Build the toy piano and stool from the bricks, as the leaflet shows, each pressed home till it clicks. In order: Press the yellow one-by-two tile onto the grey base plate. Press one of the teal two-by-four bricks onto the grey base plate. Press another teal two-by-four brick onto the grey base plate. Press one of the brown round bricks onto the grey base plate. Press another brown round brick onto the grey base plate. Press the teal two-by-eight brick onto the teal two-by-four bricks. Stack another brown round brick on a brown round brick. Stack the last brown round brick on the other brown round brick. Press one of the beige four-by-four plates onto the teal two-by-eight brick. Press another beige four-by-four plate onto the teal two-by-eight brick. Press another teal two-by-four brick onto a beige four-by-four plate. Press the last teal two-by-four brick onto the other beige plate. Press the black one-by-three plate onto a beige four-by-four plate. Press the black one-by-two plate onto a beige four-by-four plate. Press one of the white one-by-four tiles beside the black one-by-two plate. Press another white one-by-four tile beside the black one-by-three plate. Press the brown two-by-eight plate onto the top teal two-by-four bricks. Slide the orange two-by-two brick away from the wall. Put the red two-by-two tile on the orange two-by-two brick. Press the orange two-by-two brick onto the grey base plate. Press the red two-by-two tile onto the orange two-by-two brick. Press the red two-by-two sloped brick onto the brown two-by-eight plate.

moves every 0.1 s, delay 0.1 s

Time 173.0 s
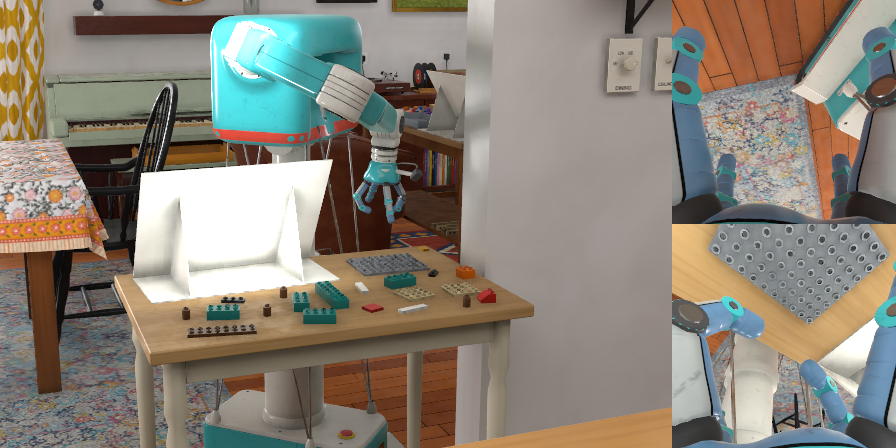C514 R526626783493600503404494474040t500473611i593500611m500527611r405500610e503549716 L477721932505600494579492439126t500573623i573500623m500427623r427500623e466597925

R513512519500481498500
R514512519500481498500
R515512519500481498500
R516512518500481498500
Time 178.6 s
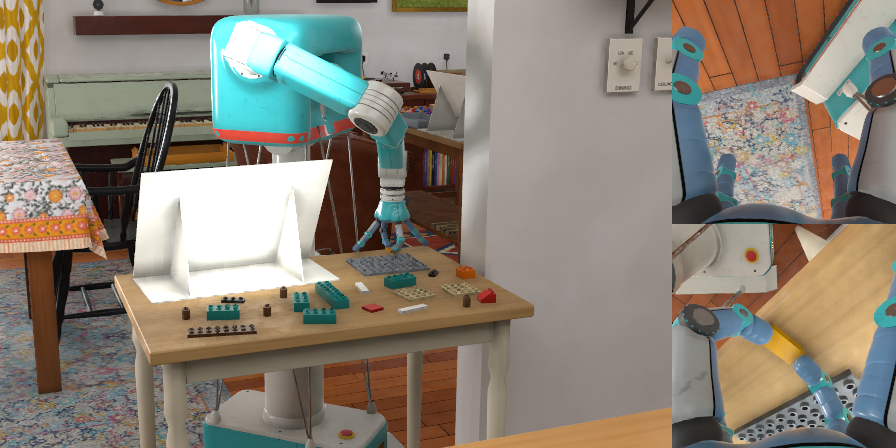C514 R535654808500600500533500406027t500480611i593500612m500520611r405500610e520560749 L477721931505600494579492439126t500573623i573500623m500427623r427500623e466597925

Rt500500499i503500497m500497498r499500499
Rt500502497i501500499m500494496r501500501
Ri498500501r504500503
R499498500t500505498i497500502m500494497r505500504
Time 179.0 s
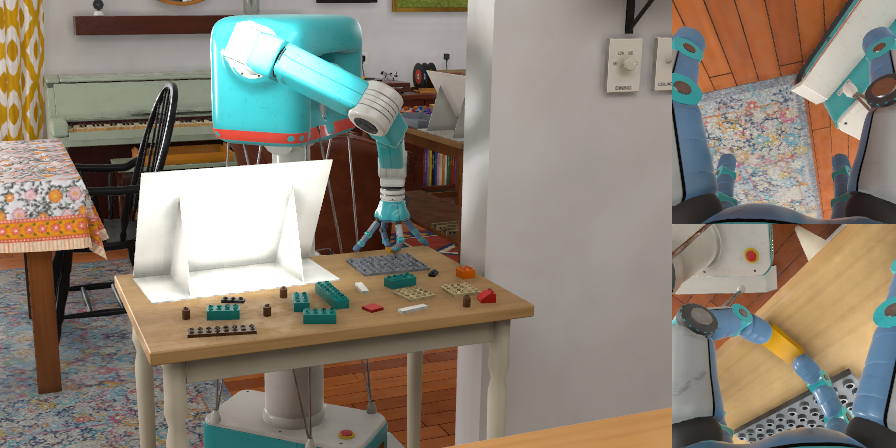C514 R535654808500600500533500406026t500479611i592500612m500519611r406500611e520560749 L477721931505600494579492439126t500573623i573500623m500427623r427500623e466597925

R499496500i497500502r505500504
R500493500i499500501r505500504
R500491500
R500487500
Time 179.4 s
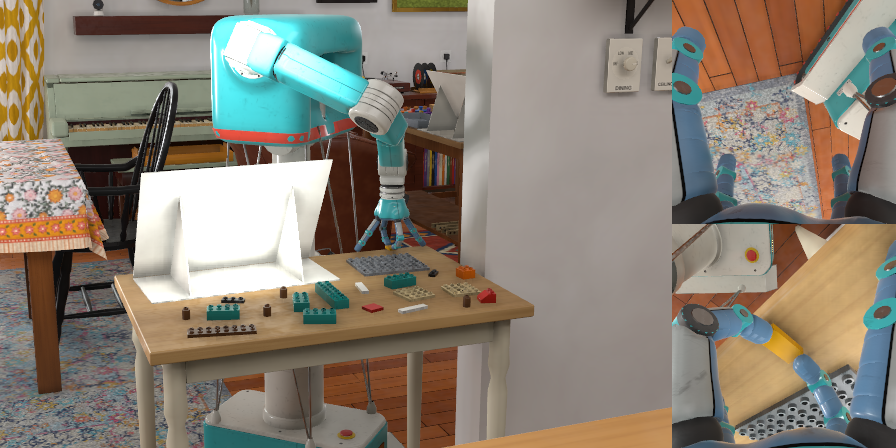C514 R535652808500600500533500406026t500480612i585500617m500519611r412500615e521559749 L477721932505600494579492439126t500573623i573500623m500427623r427500623e466597925

R500483500
R500484500
hold
hold
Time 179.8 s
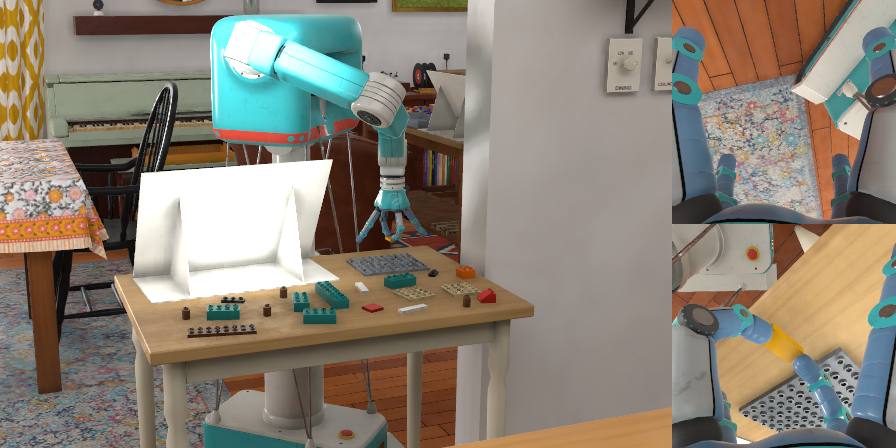C514 R535646808500600500533500406026t500480612i587500616m500519611r414500617e522556747 L477721931505600494579492439126t500573623i573500623m500427623r427500623e466597925

hold
R499496494500507500500
R499493488500514500500
R499494485500518500500
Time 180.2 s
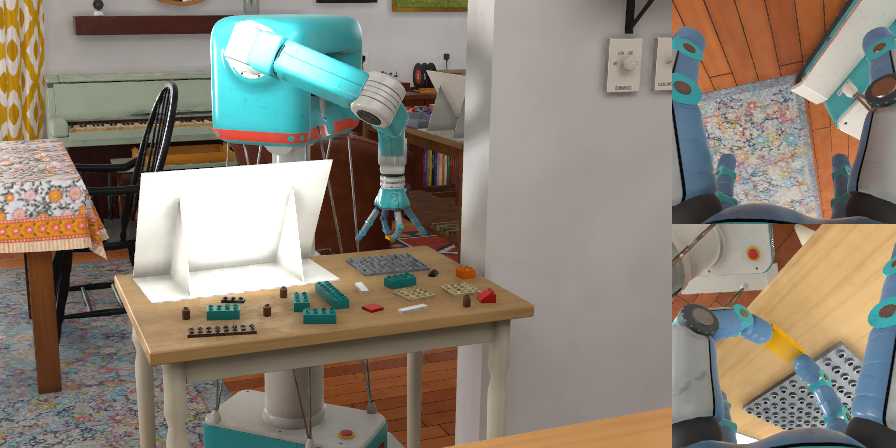C514 R534645806500600500527500404026t500480612i587500616m500519611r414500617e521555746 L477721932505600494579492439126t500573623i573500623m500427623r427500623e466597925

R498497486500519500500
R498498486500519500500
R498498485500518500500
R498498485500518500500
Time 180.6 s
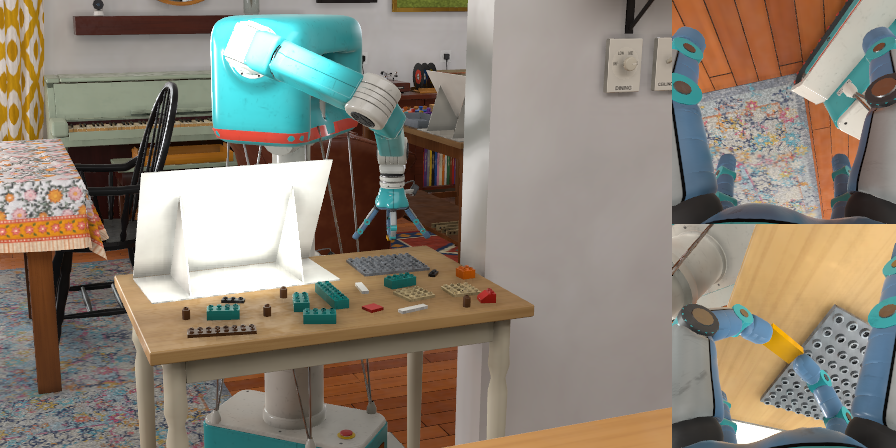C514 R534644800499600500499500400026t500480612i587500616m500519611r414500617e518555739 L477721932505600494579492439126t500573623i573500623m500427623r427500623e466597925

R499499486500519500500
R499499486500519500500e493500488
R498499486500518500500
R498499485500518500500
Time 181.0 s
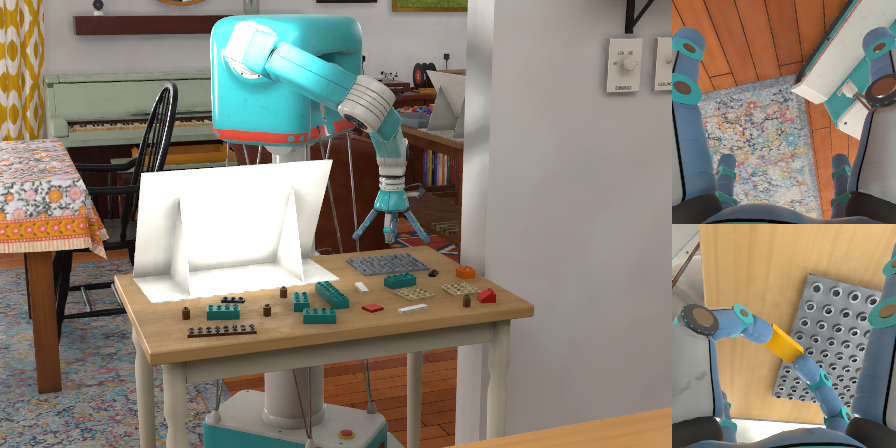C514 R533644793499600500472500404026t500480612i587500616m500519611r414500617e515556733 L477721931505600494579492439126t500573623i573500623m500427623r427500623e466597925

R498499485500518500500
R499499486500518500500
R499500486500519500500
R498500485500519500500
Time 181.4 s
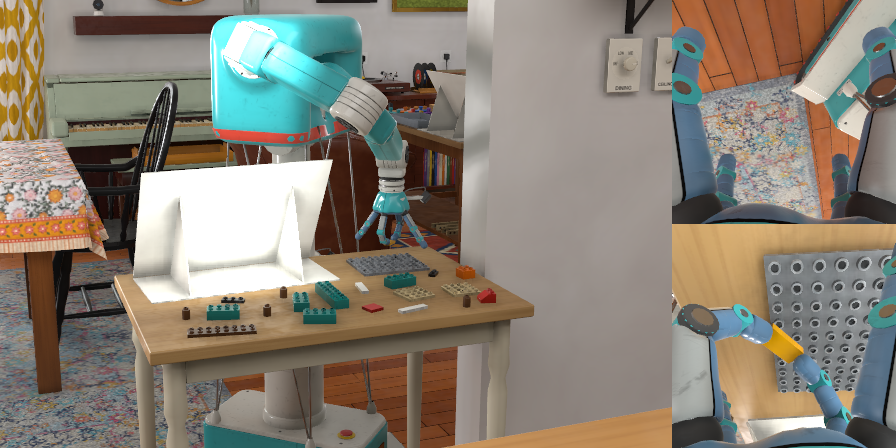C514 R533644787499600501447500415026t500480612i587500616m500519611r414500617e511557728 L477721931505600494579492439126t500573623i573500623m500427623r427500623e466597925

R498500486500518500500
R498501486500518500500
R499501486500518500500
R498501486500518500500
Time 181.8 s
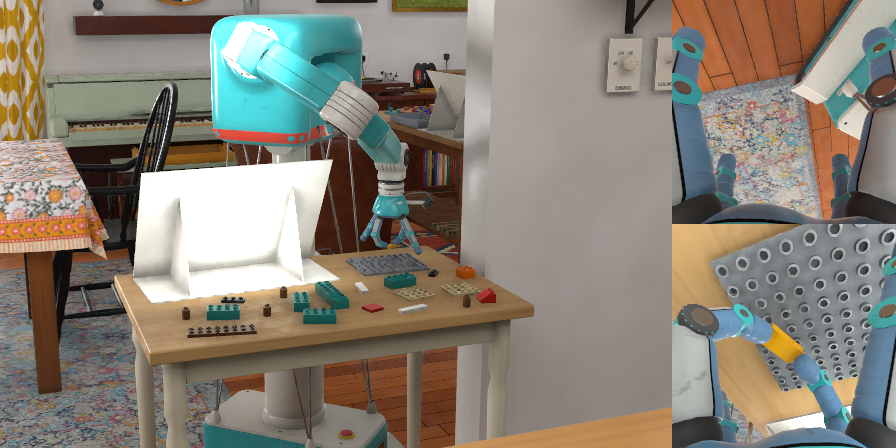C514 R532645781499600501426500433026t500480612i587500616m500519611r414500617e505558722 L477721932505600494579492439126t500573623i573500623m500427623r427500623e466597925

R499501485500518500500
R499502486500518500500
R498503486499518500500
R498505488499516500500
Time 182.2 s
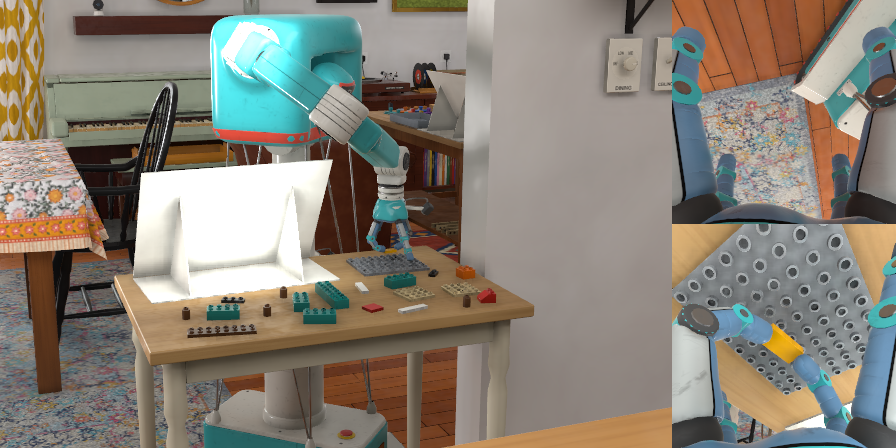C514 R531646775499600501410500456026t500480612i587500616m500519611r414500617e500560718 L477721932505600494579492439126t500573623i573500623m500427623r427500623e466597925

R499508491500512500500
R500505495500506500500
hold
R500499500
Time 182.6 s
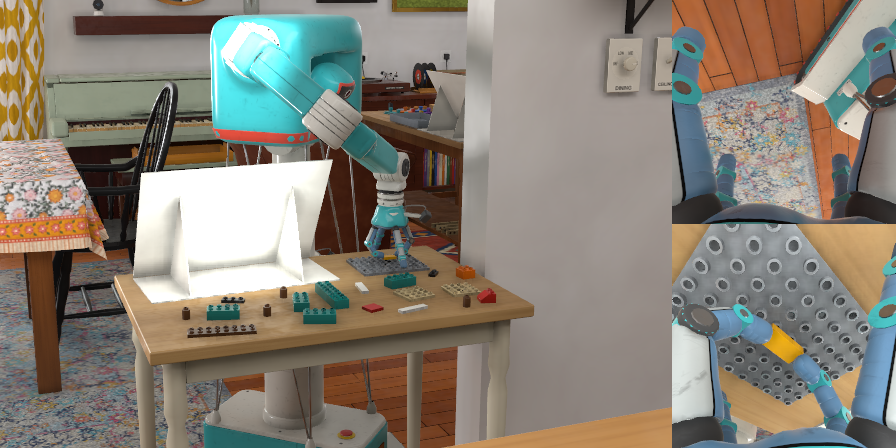C514 R531649771499600501405500469026t500480612i587500616m500519611r414500617e497562716 L477721931505600494579492439126t500573623i573500623m500427623r427500623e466597925

hold
R500500500
R499503500501500499500
R499506500
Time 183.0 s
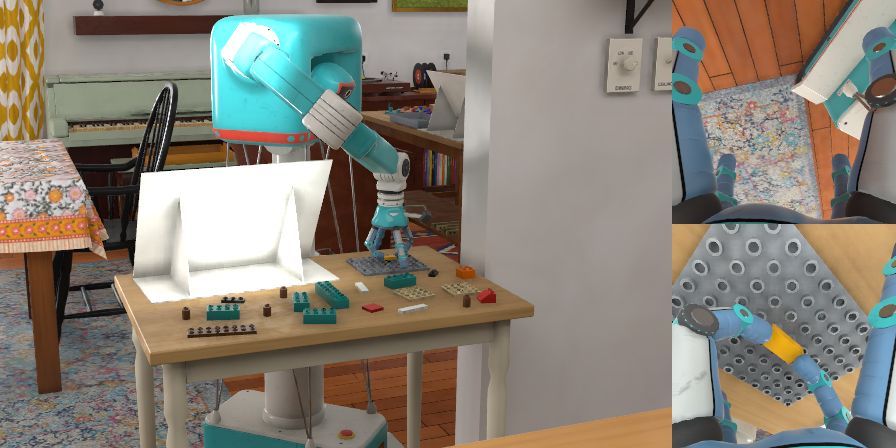C514 R531649771500600501405500469026t500480612i587500616m500519611r414500617e497562716 L477721931505600494579492439126t500573623i573500623m500427623r427500623e466597925

R499506500
R500503500e502500502
R500501500
hold
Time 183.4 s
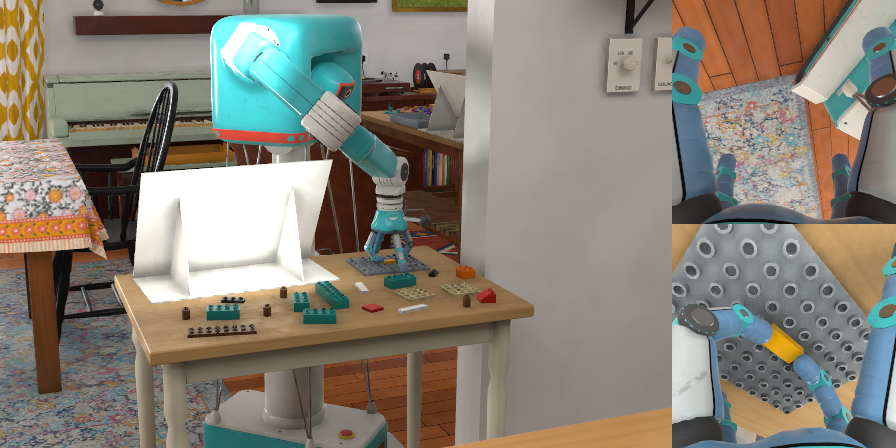C514 R531651771500600501405501469026t500480612i587500616m500519611r414500617e496563717 L477721931505600494579492439126t500573623i573500623m500427623r427500623e466597925

hold
R500500501
R500501501
hold
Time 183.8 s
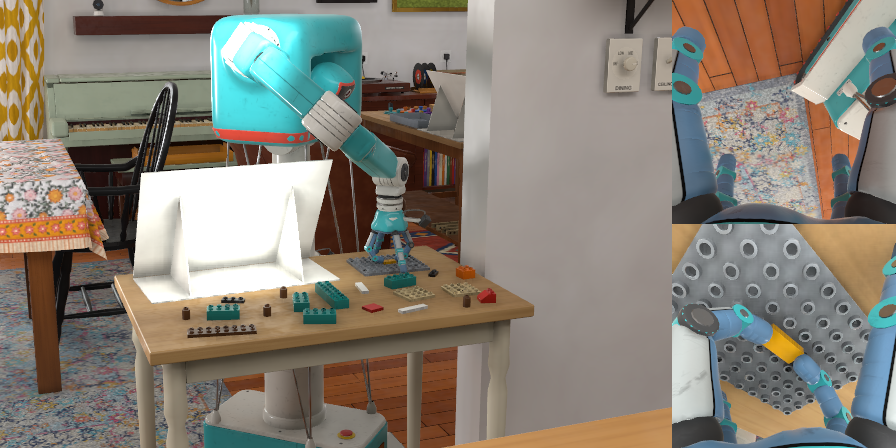C514 R531652771500600501405501469026t500480611i587500616m500520611r414500617e497563717 L477721931505600494579492439126t500573623i573500623m500427623r427500623e466597925

R500500500t500503498i499500500m500495498
R500499500t500501499i499500500m500498499
Rt500499500i501500500m500501500
Rt500498500i499500501m500502500
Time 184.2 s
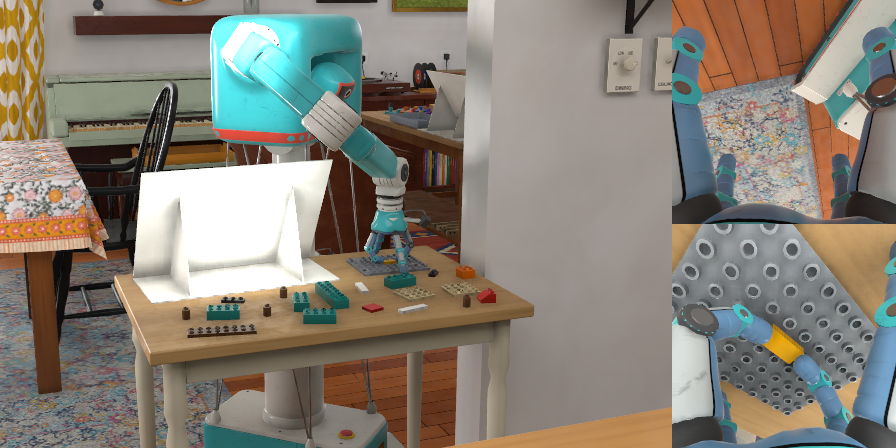C514 R531652771500600501405501469026t500480611i586500617m500520611r414500617e497563717 L477721932505600494579492439126t500573623i573500623m500427623r427500623e466597925

Rt500496500m500504500
Rt500495500i504500498m500505500r496500497
Rt500497500i507500495r495500496
Ri508500493r493500494
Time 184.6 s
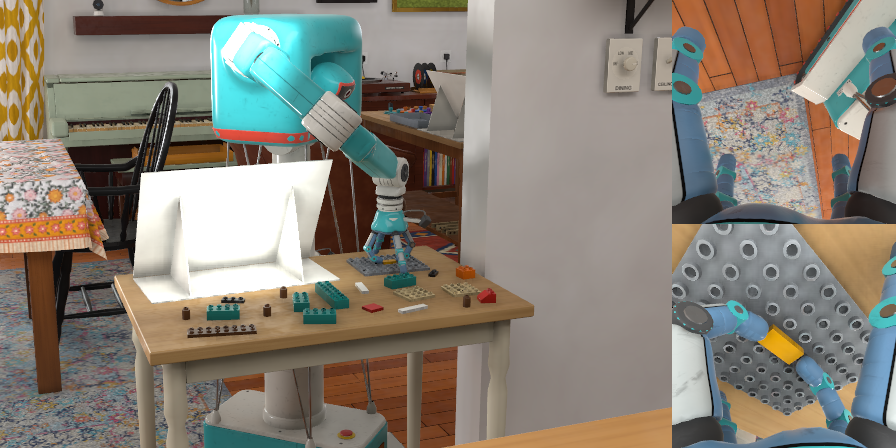C514 R531652771500600501405501469034t500476611i588500616m500523611r413500616e497563717 L477721932505600494579492439126t500573623i573500623m500427623r427500623e466597925

Ri506500495r494500495
Ri505500496r494500495
hold
R499495500r495500495
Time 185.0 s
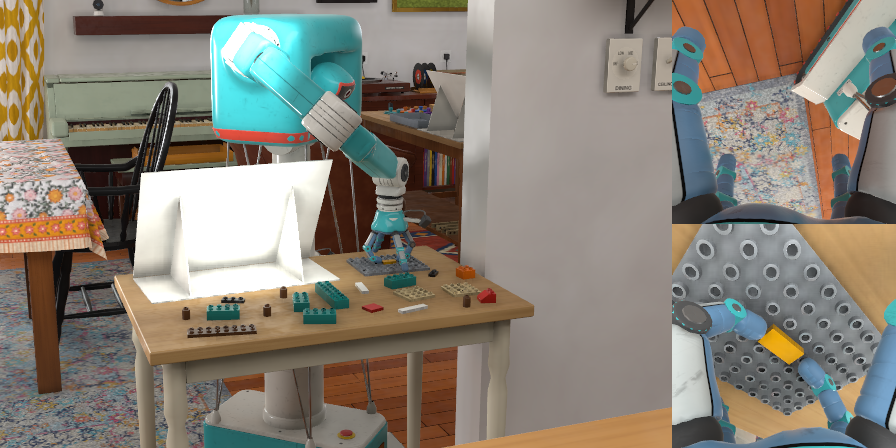C514 R531652771500600501405501469037t500475611i595500609m500525611r409500613e497563717 L477721932505600494579492439126t500573623i573500623m500427623r427500623e466597925

R499491500t500505500m500496500r495500496
R500492501m500495500
Rt500505500m500495500
Rt500504500m500495500
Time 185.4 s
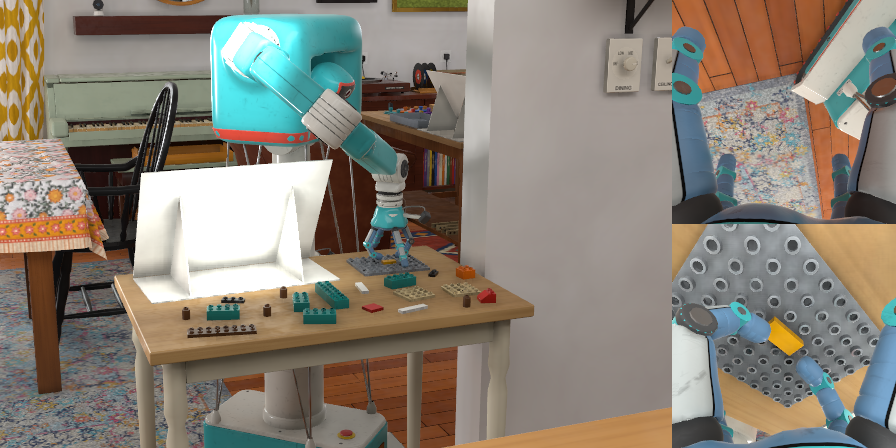C514 R531649771500600502405501469029t500479611i596500609m500522611r406500610e497562716 L477721931505600494579492439126t500573623i573500623m500427623r427500623e466597925

R500499500499500500500t500503500m500495500
Rt500503500m500495500r499500499
Rt500504500m500495500
R500499500t500504500m500495500
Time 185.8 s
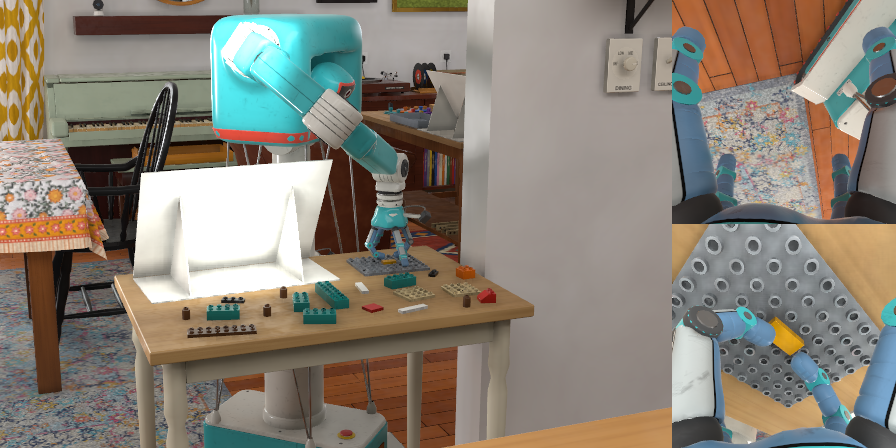C514 R531649771500600501405501469020t500483611i596500609m500516611r405500609e497562717 L477721931505600494579492439126t500573623i573500623m500427623r427500623e466597925

Rt500504500m500495500
Rt500505500m500495500
R501499501t500505500m500494500
Rt500505500m500494500
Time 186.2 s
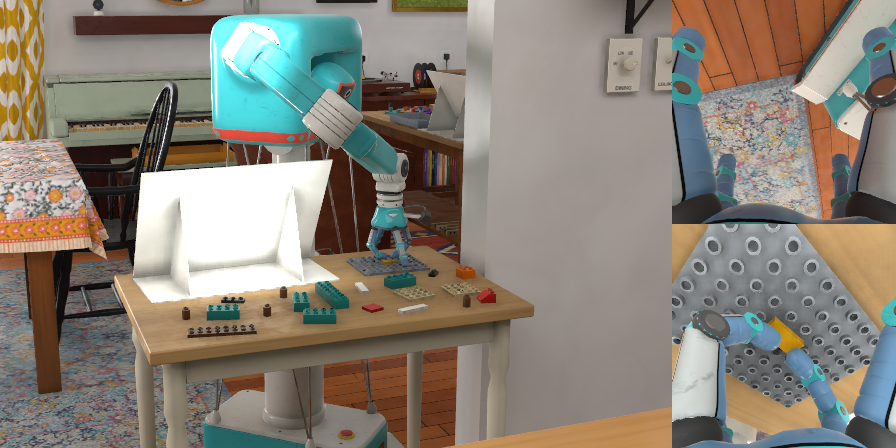C514 R531649771500600501405501469009t500488611i596500609m500511612r405500610e497562717 L477721931505600494579492439126t500573623i573500623m500427623r427500623e466597925

Rt500505500m500494500
Rt500505500m500494500
Rt500505499m500496499
R499500500t500503498m500495496r499500499
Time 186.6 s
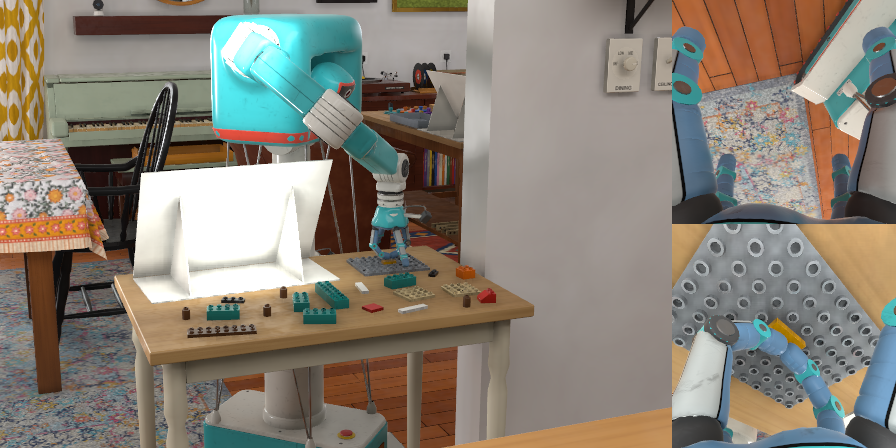C514 R531649772500600501405501469000t500494612i596500609m500505612r405500610e497562717 L477721931505600494579492439126t500573623i573500623m500427623r427500623e466597925

R499504500499501500500t500505496i496500503m500492494r503500503
R499509500t500503498i495500504m500495497r504500503
R500509500m500495497
R500506500t500502498m500496497
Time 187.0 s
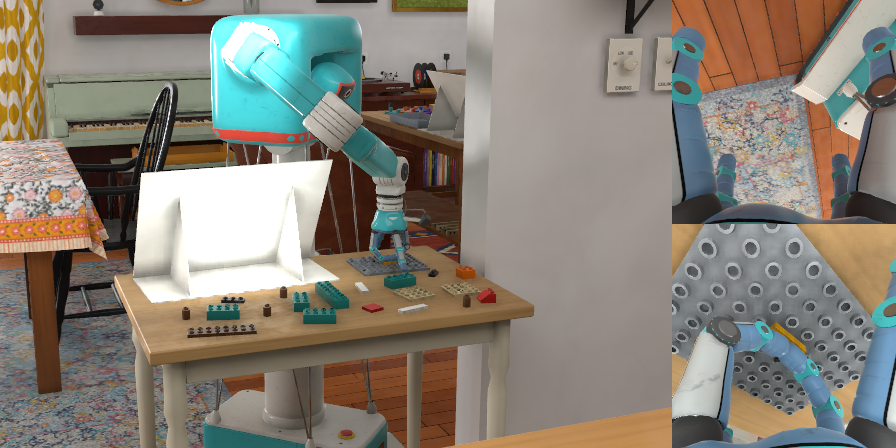C514 R531652772500600500405500470000t500495611i590500614m500504611r408500613e497563718 L477721932505600494579492439126t500573623i573500623m500427623r427500623e466597925

Rt500507494m500488491r503500502
Rt500512490i502500499m500481483r505500504
R499500500t500515487i500500499m500478479r506500504
R499494500i499500501r506500504
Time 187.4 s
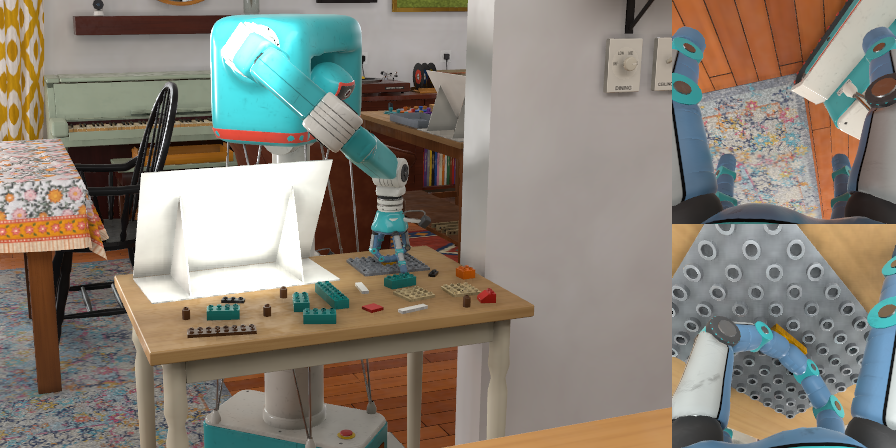C514 R531652772500600500405500470000t500496610i588500615m500504610r412500615e497564718 L477721932505600494579492439126t500573623i573500623m500427623r427500623e466597925

R500482499t500514488i497500502r505500503
R501472499i494500504r505500503
R500479500i497500502r505500503
R499492500
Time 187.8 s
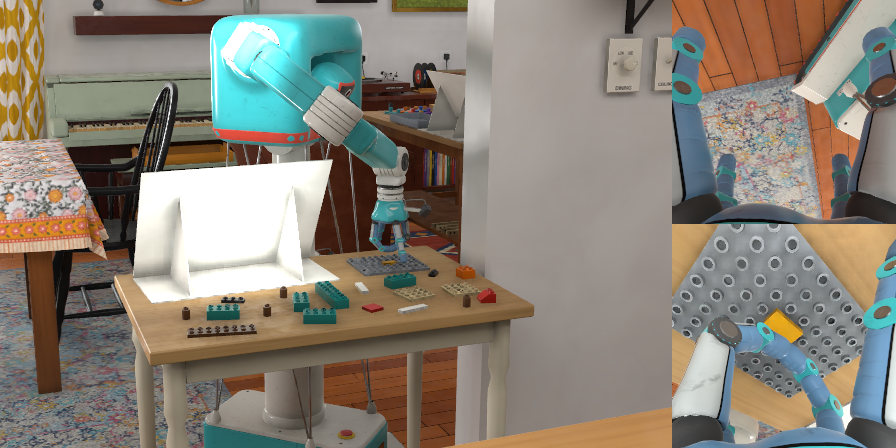C514 R531645771501600500405500470000t500496610i583500619m500503610r418500619e497560716 L477721932505600494579492439126t500573623i573500623m500427623r427500623e466597925

Rr503500501
Rr502500501
R499498498i504500498
R494495486500501500500t500507492i506500496m500486487r495500498
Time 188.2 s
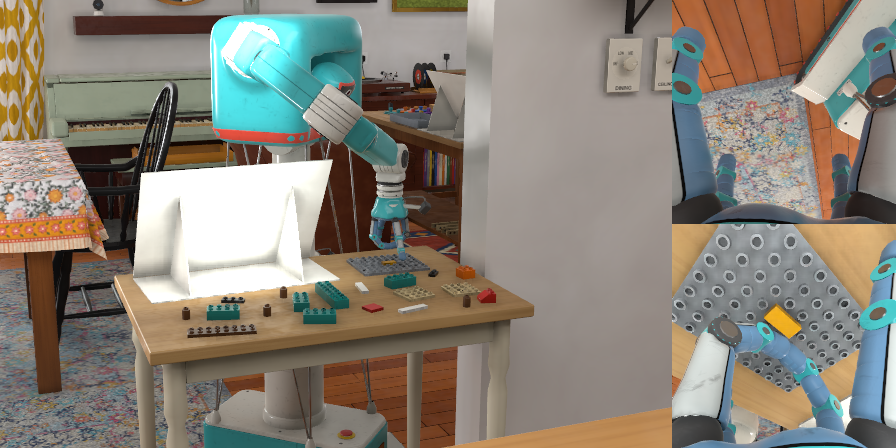C514 R531644771500600500405500470000t500496610i582500619m500503610r422500621e497559715 L477721932505600494579492439126t500573623i573500623m500427623r427500623e466597925

R489491471500503500500t500495498m500502496r489500493
R484491459500504500500t500486502i508500494m500514501r488500492e473481474
R481494454500504500500t500486502m500516502r487500490e468479473
R480495451500505501500t500490502m500513503r489500491e465480475
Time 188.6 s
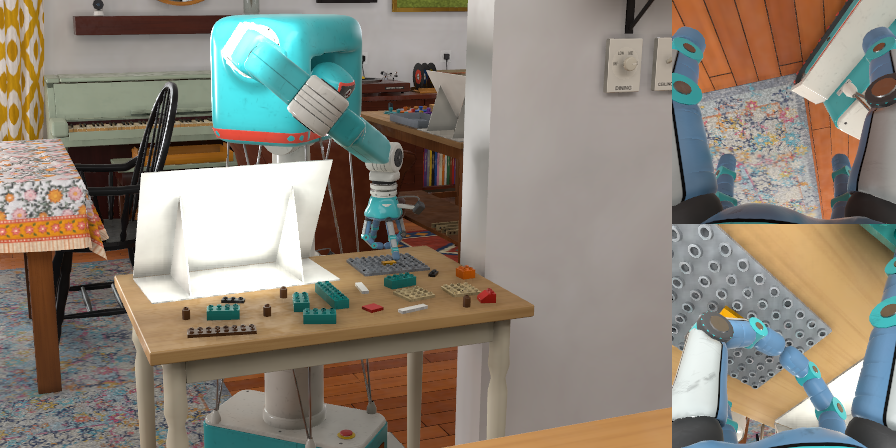C514 R526641758501600500403500474007t500488610i589500614m500509609r413500616e490554708 L477721931505600494579492439126t500573623i573500623m500427623r427500623e466597925

R479496450500505501500i503500497e463481478
R479497450500505500500t500500499i503500497m500502501r497500497e463482482
R479498451500505500500t500501500i503500497r499500499e465481485
R480498451500504500500i503500498r499500499
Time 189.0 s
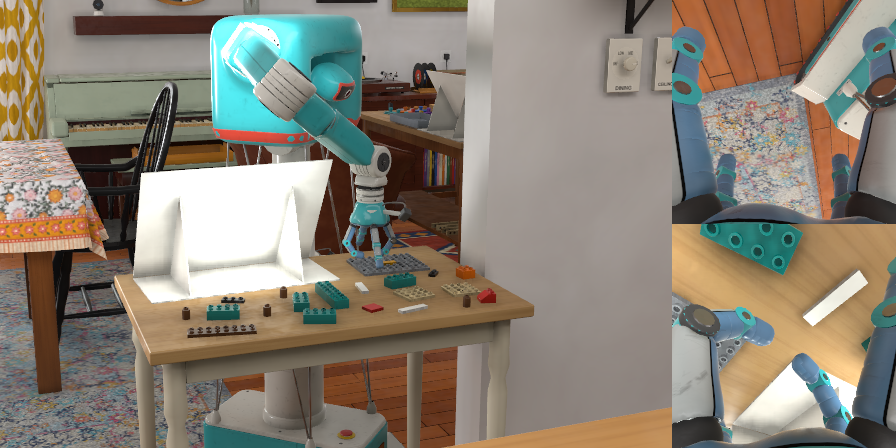C514 R516640737500600500402500481023t500482611i591500613m500518611r405500610e474546699 L477721931505600494579492439126t500573623i573500623m500427623r427500623e466597925

R481498451500504500500m500499500r497500497
R480499451500505500500t500501500r497500497
R480499451500505500500i504500496
R480499451500505500500m500499500
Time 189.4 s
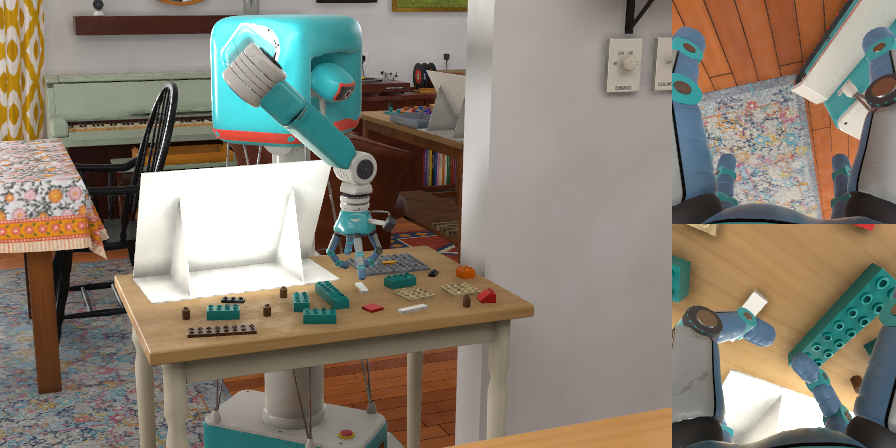C514 R508640716500600500401500488021t500483611i593500611m500518611r405500610e460538695 L477721932505600494579492439126t500573623i573500623m500427623r427500623e466597925

R480500450500505501500r498500498
R480501450500505500500
R481501451500505500500e487493500
R481502454500504500500r498500498e492496500
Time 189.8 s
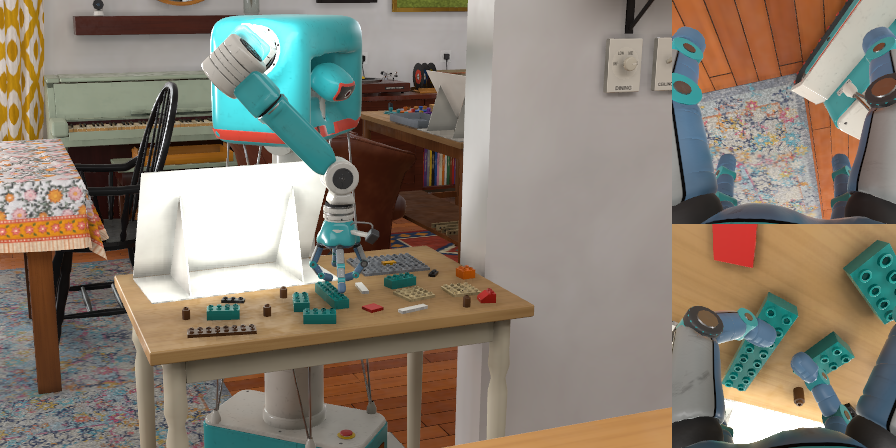C514 R499641694500600500400500496020t500483611i596500609m500517611r406500610e450534694 L477721931505600494579492439126t500573623i573500623m500427623r427500623e466597925

R483503458500504500500
R486505467500503500500
R490505476500502500500
R495503487
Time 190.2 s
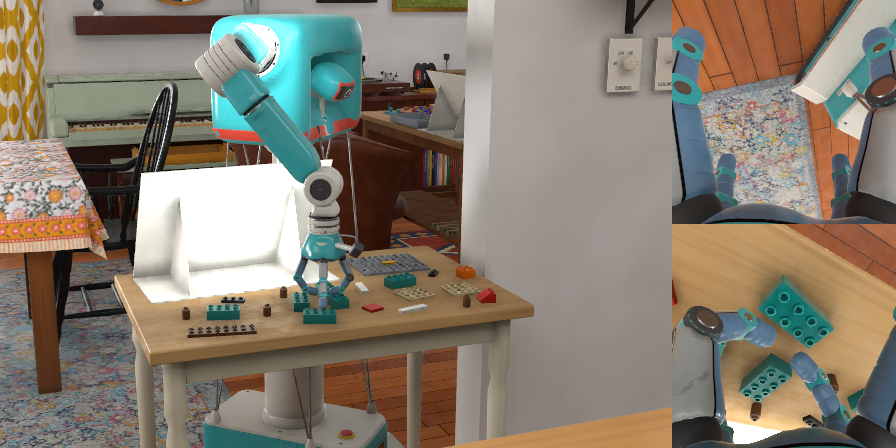C514 R492643678500600501400500501020t500483611i596500608m500517611r406500611e447534694 L477721931505600494579492439126t500573623i573500623m500427623r427500623e466597925

hold
hold
hold
hold
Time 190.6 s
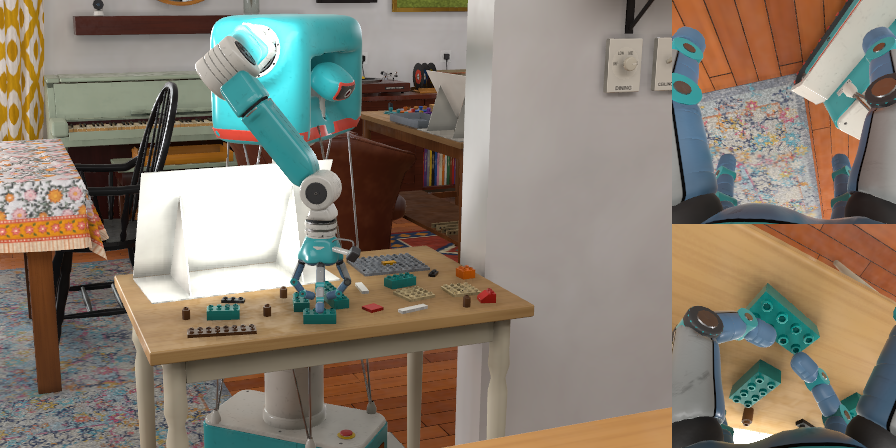C514 R491643676500600500400500501020t500483611i596500608m500517611r406500611e447535694 L477721932505600494579492439126t500573623i573500623m500427623r427500623e466597925

R500508502499498500500
R499517503499496500500
R499517503
R499511501
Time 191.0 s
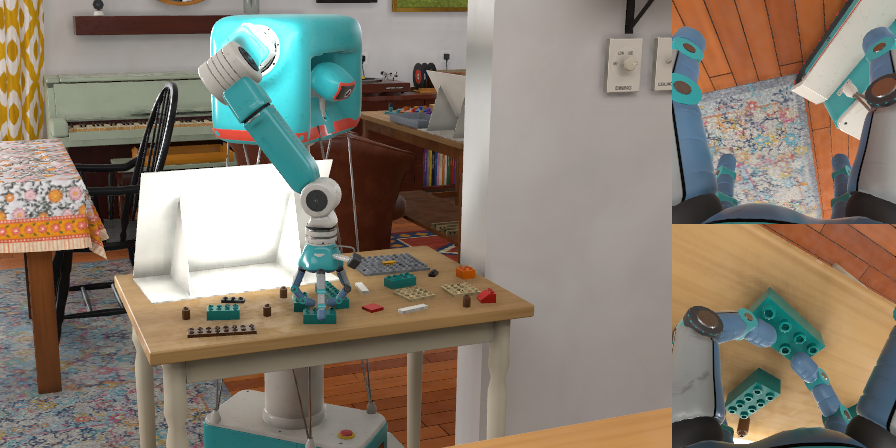C514 R491648677500600500400500498020t500483611i596500608m500517611r406500611e449538694 L477721932505600494579492439126t500573623i573500623m500427623r427500623e466597925

R500506500
R500503500
R499502500
hold
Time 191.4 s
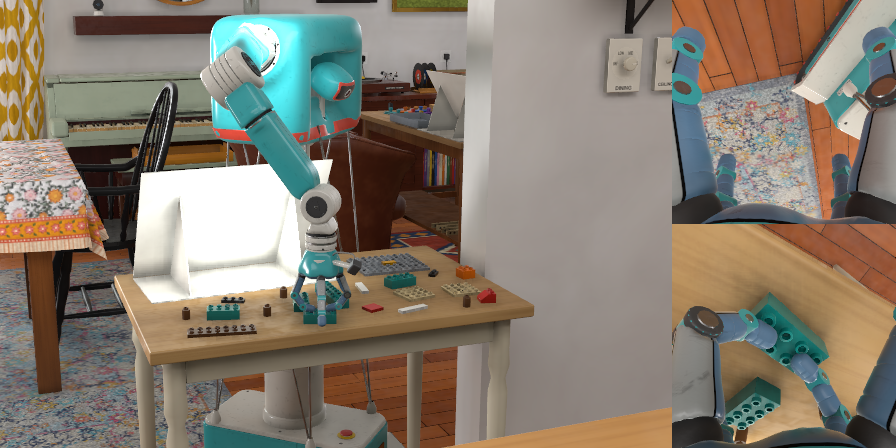C514 R491650677500600499400500498020t500484610i596500608m500517611r406500611e450540694 L477721932505600493579492439126t500573623i573500623m500427623r427500623e466597925

Rt500503501m500496500
Rm500495500
Rt500504501
Rt500499501m500495500
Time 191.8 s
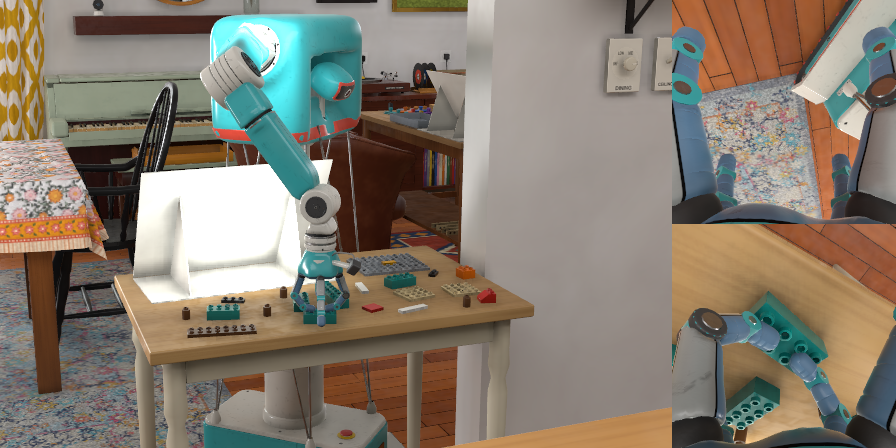C514 R491650677500600499400500498016t500486611i596500608m500515612r406500611e450540694 L477721932505600493579492439126t500573623i573500623m500427623r427500623e466597925

Rt500500499m500498499
Rt500502498i499500502m500495497r499500499
Rt500504498i496500503m500494496r502500501
R501500500i495500504r504500503
R500497500i495500504r504500503
R500493500i495500504
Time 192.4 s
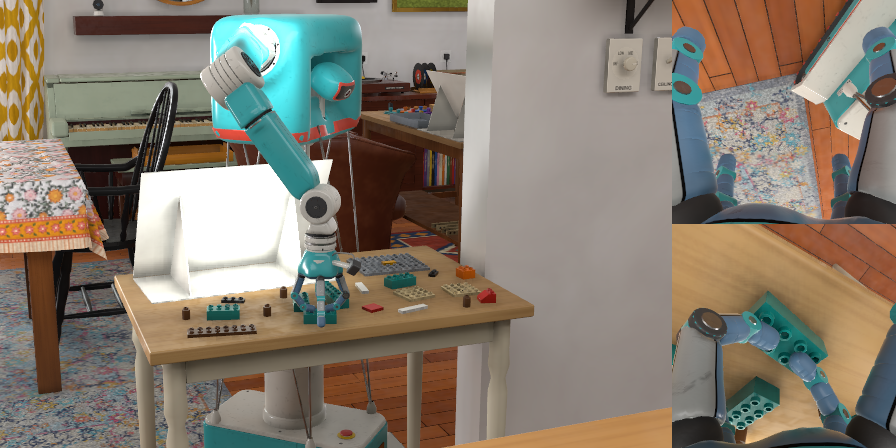C514 R491650677500600499400500498016t500486611i593500611m500515611r410500614e450540694 L477721932505600493579492439126t500573623i573500623m500427623r427500623e466597925

R500489500i495500504r501500500
R500484500i494500504
R500482500i494500504
R500488500i494500504
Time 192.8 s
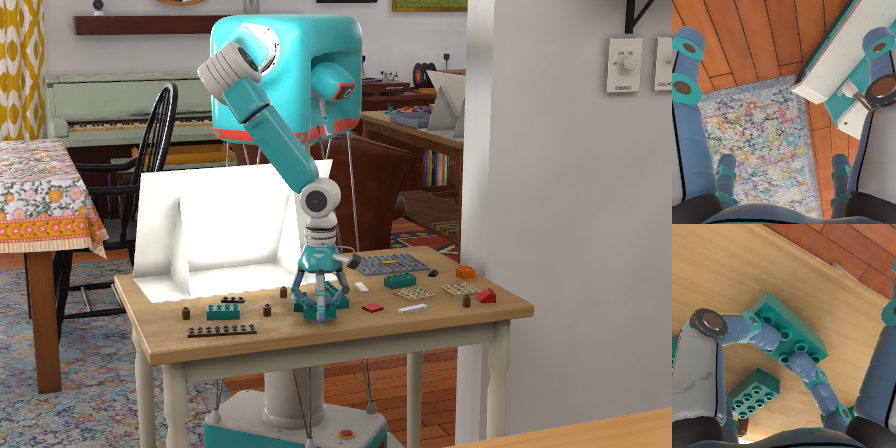C514 R491646677500600499400500498015t500486611i588500615m500515612r416500618e448537694 L477721932505600494579492439126t500573623i573500623m500427623r427500623e466597925

R500495500i494500503
hold
hold
R508495515500499500500
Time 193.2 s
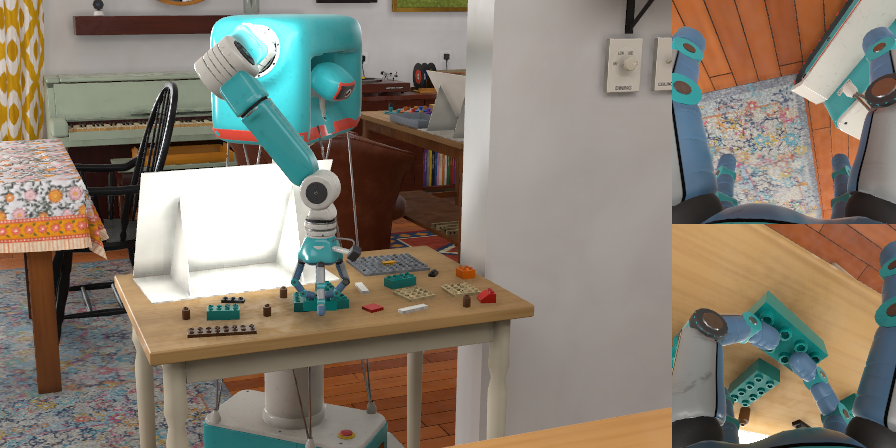C514 R491643677500600500400500498015t500486611i580500619m500515612r417500619e447535694 L477721931505600494579492439126t500573623i573500623m500427623r427500623e466597925

R516491531500497500500
R522492541500496500500
R524495546500496500500
R526497549500496500500t500503498e520503500
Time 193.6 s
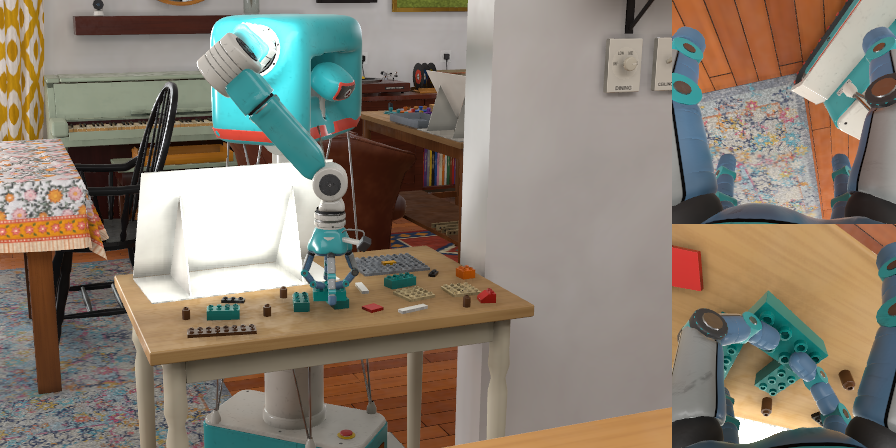C514 R497641687500600499400500494015t500486611i580500619m500515612r417500619e449534694 L477721932505600494579492439126t500573623i573500623m500427623r427500623e466597925

R526497549500496500500t500502499i502500499m500496498r495500496e524505501
R526498550501495500500i504500498r494500496
R526499549501495500500i505500498r493500495
R526500549500496500500i504500498
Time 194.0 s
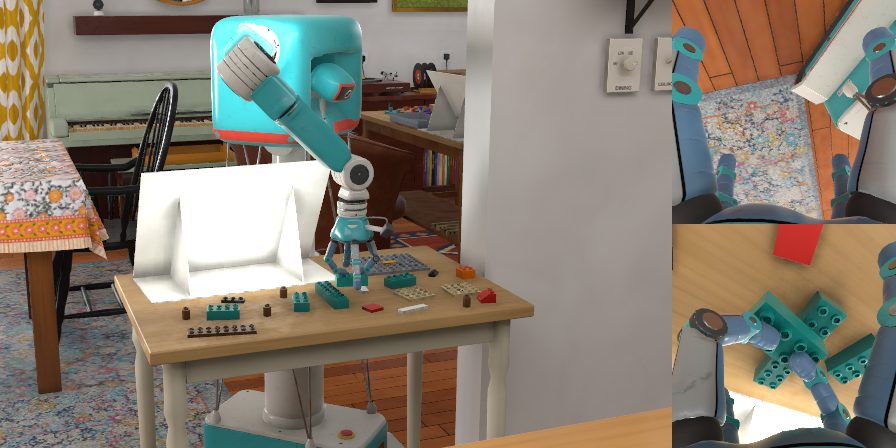C514 R509640708500600500401500488015t500486611i581500619m500515612r416500618e458536694 L477721932505600494579492439126t500573623i573500623m500427623r427500623e466597925

R526500549500496500500 L500499500
R526500549500496500500e538515512
R526500549500496500500
R526501549500495500500i501500499m500495497r496500497
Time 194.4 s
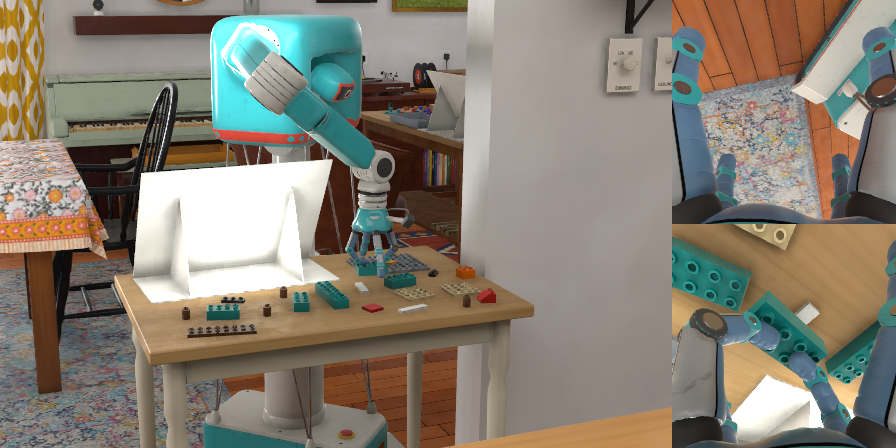C514 R520641729500600500402500481015t500486611i585500617m500515612r413500616e472543698 L477721931505600494579492439126t500573623i573500623m500427623r427500623e466597925

R526502549500495500500
R526502549500496500500
R525502547500496500500
R522503542500496500500
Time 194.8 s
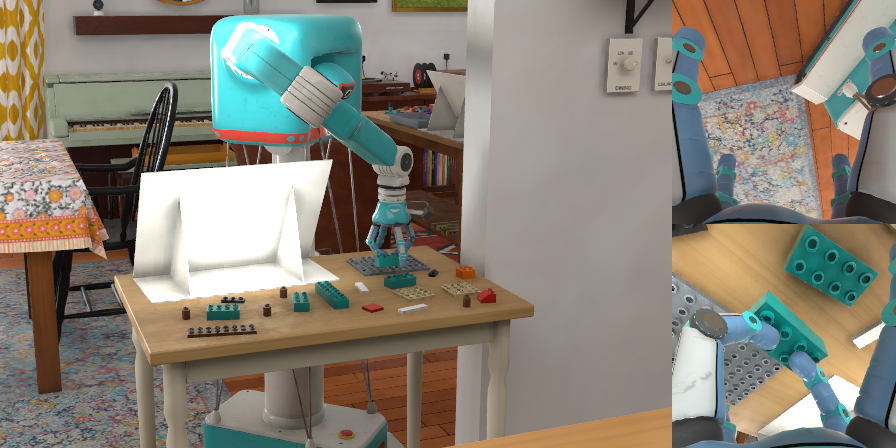C514 R531642751500600500403500475015t500486611i585500616m500515612r411500615e489551706 L477721932505600494579492439126t500573623i573500623m500427623r427500623e466597925

R518505535500497500500e528511525
R513506526500498500500
R508507516500498499500
R504504508
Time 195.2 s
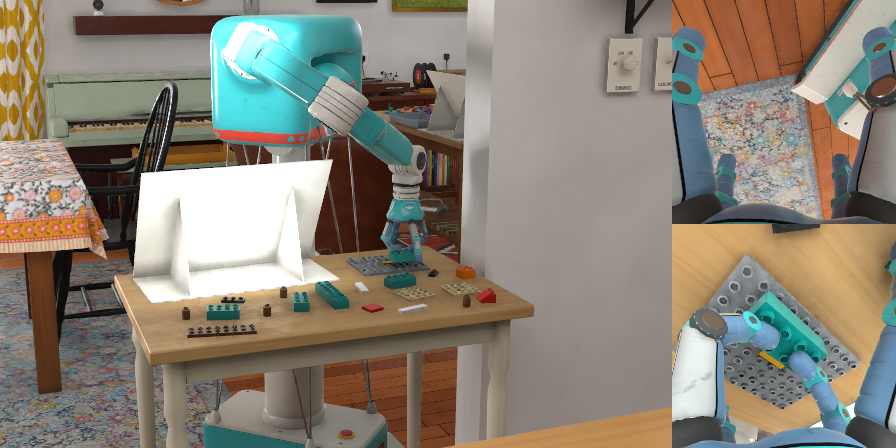C514 R540644766499600499404499471015t500486611i586500616m500515612r411500614e501556716 L477721932505600494579492439126t500573623i573500623m500427623r427500623e466597925

hold
R500499500
hold
hold
hold
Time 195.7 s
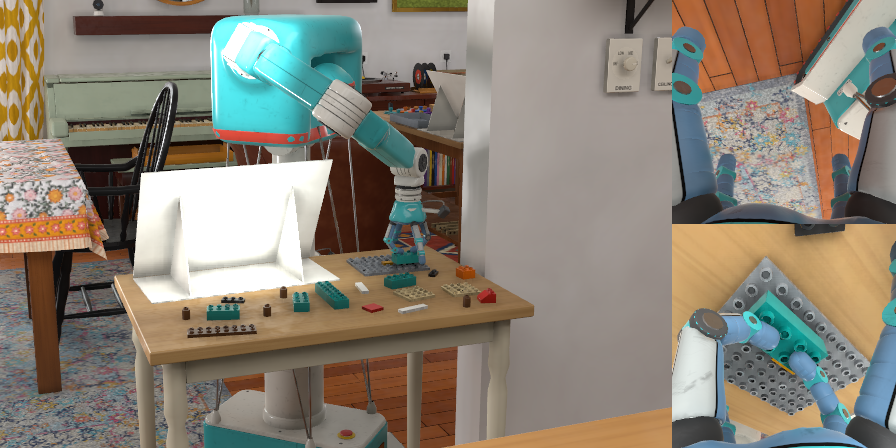C514 R541646768500600500405500470015t500486611i586500616m500515612r411500614e502557718 L477721932505600494579492439126t500573623i573500623m500427623r427500623e466597925

R498501501
R498504502500500501500
R498505502
R499503501
R499501501
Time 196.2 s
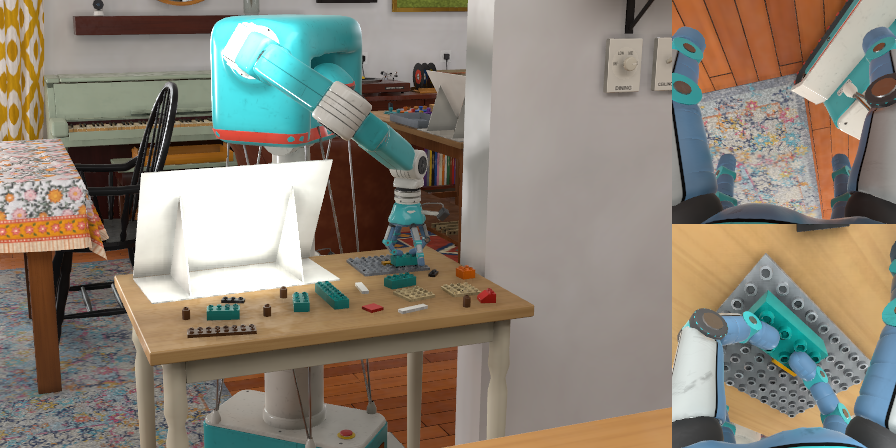C514 R540647768499600500405499470015t500486611i586500616m500515612r411500614e502558719 L477721932505600494579492439126t500573623i573500623m500427623r427500623e466597925

hold
hold
R500499501t500503498i499500501m500494497r500500499
R500497500m500495497
